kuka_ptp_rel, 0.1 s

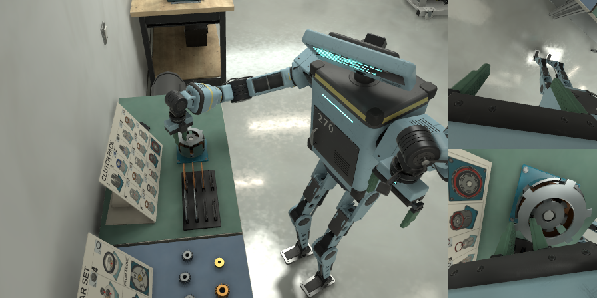R joints 66 33 -34 65 48 -107 91, 564 -386 106, 1 -1 -100, -98 -18 0, 26. L joints 20 125 17 110 133 -101 26, 275 408 446, 0 0 -100, 0 -100 0, 110. Torso joints 512. Base. Camera 879 731 1217, -29 -63 -71, -90 43 -1

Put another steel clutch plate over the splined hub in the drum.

R: PTP_REL {A1 -0.77, A2 0.35, A3 0.30, A4 1.01, A5 0.03, A6 0.65, A7 0.04}
R: GRIP(12.6)
L: PTP_REL {A1 0.01, A2 -0.07, A3 -0.05, A4 -0.04, A5 -0.06, A6 -0.03, A7 -0.06}
